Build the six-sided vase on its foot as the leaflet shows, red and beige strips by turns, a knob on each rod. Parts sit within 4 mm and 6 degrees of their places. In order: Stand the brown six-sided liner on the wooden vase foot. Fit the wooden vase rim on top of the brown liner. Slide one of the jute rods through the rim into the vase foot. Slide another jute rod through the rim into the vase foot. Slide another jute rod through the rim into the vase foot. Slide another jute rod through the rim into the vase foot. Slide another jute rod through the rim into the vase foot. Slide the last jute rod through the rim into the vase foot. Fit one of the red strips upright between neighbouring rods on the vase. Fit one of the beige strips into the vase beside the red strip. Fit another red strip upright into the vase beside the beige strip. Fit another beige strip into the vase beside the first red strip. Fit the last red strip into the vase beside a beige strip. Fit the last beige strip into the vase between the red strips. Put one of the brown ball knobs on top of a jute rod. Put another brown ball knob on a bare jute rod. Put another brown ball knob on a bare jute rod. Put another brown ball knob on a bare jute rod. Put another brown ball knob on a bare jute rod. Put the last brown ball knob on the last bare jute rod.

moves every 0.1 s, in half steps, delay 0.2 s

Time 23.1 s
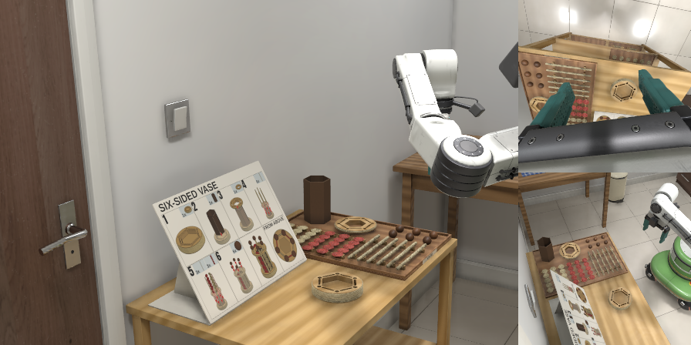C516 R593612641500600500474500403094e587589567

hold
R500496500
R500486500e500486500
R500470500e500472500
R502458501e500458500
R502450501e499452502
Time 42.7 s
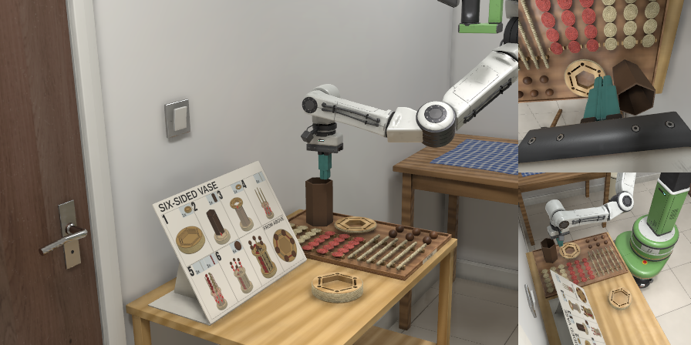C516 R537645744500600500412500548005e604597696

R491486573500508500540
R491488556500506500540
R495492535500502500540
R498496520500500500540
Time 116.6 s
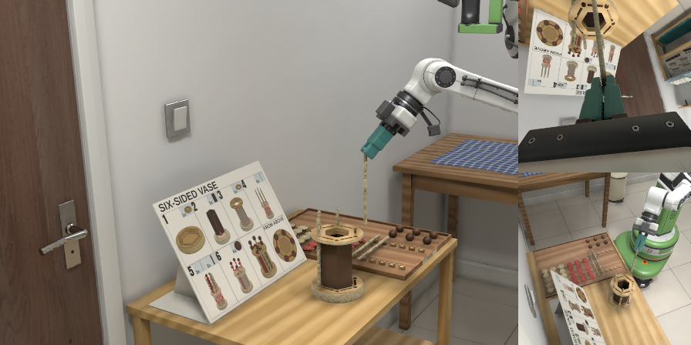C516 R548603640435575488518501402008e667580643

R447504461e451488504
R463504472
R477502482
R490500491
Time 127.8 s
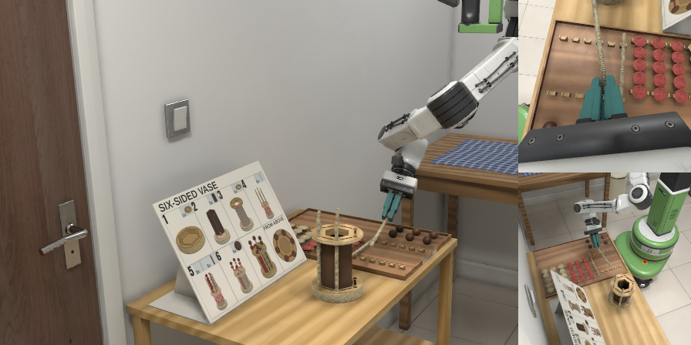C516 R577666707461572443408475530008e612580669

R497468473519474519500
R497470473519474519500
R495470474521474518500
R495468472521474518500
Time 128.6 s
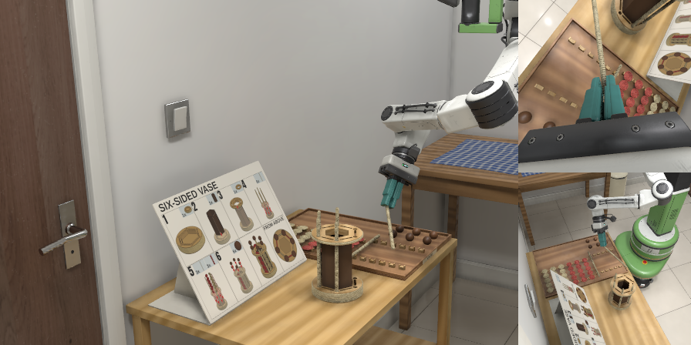C516 R575653696463579451415449483008e631577653

R495468474521474518500
R494468475521474518500
R495468472520474516500
R495470472520474516500
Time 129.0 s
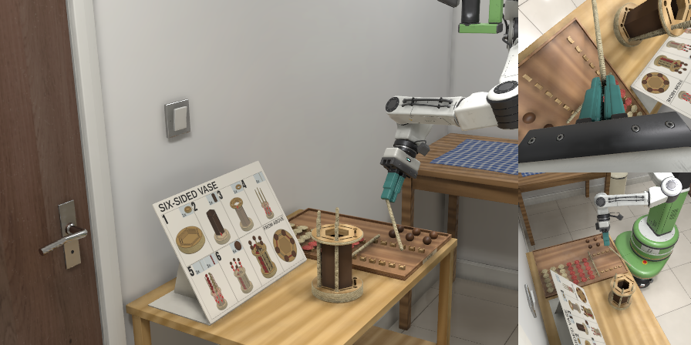C516 R574646690461581456429443459008e642577648

R495470472521474518500
R495468474519474519500
R495468474519474519500
R495468474521474518500
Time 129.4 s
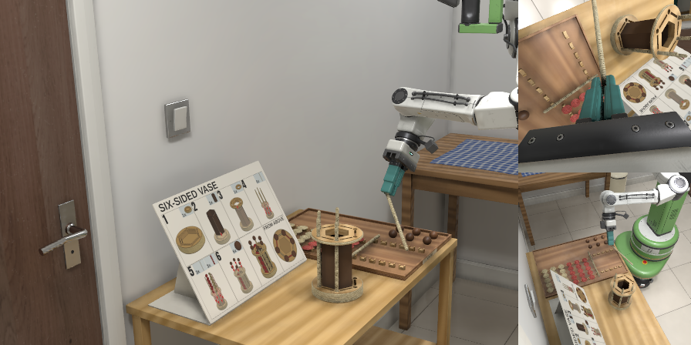C516 R573639684459582461446443438008e652579645

R495468472521474518500
R495468472520474516500
R493468473520474516500
R494470475521474518500
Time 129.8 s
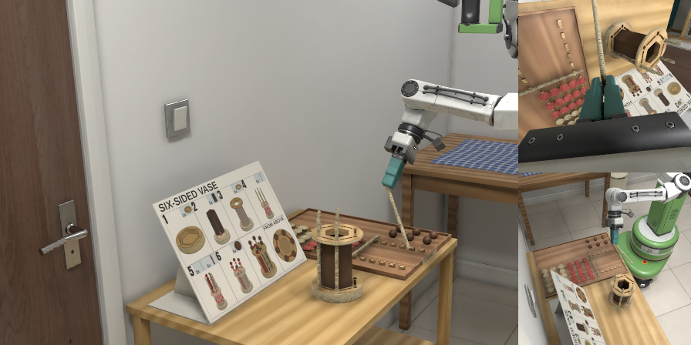C516 R572633679455582465468448421008e661582644

R495468472519474519500
R495468472519474519500
R495468472521474518500
R495468472521474518500
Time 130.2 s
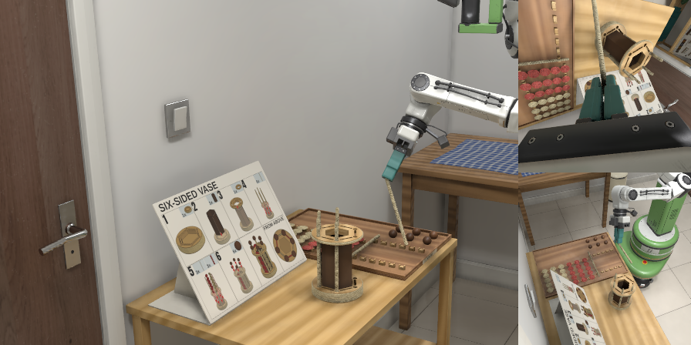C516 R570626673451581468491458410008e668587645

R495466472519474519500
R494468475520474516500e515512506
R494468475520474516500
R495468472521474518500
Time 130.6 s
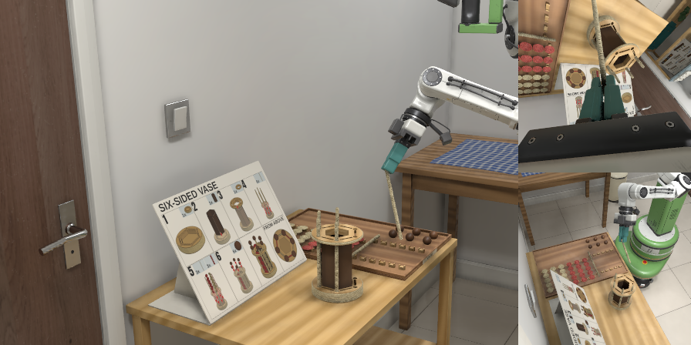C516 R569619667446579470514473405008e673590647

R495468472519474519500
R495470474518478517500
R497474478515480514500
R497482484510486509500
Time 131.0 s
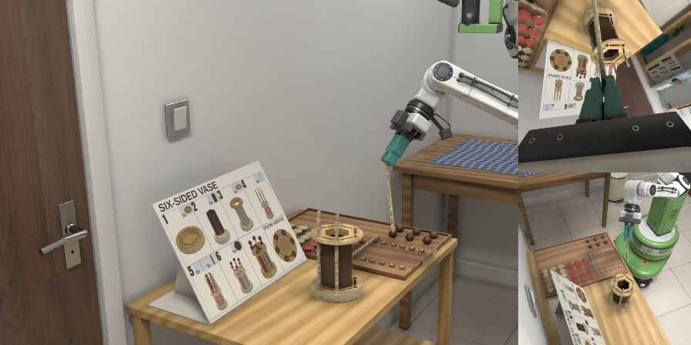C516 R568612661442576471534490406008e675594649

R497490491506492506500
R499494496503496503500
R501496497
R500498500500498500500
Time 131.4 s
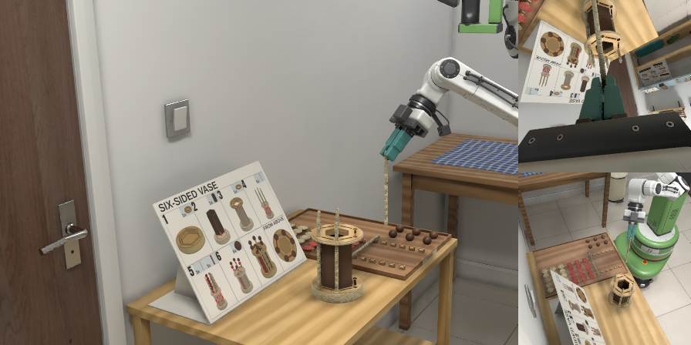C516 R567609658440574471543500410008e676596650

hold
hold
hold
R487490494
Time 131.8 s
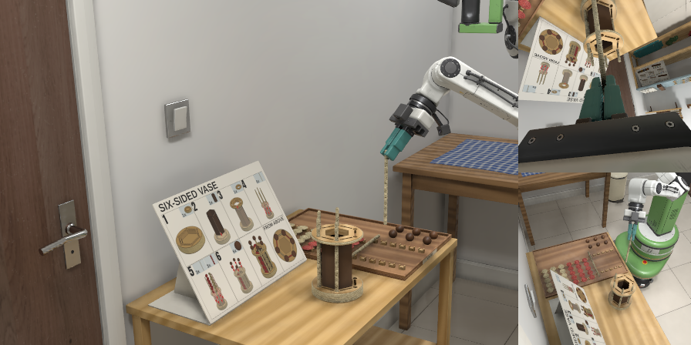C516 R567609658440574471544500410008e675596650

R472482486
R454476477
R442474471e450464483
R437480469
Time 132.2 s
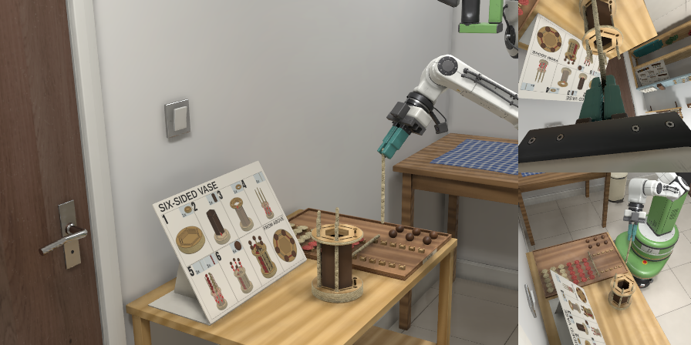C516 R563606656440574471544500410008e670593648

R439492470
R454502477
R472504486
R489502491
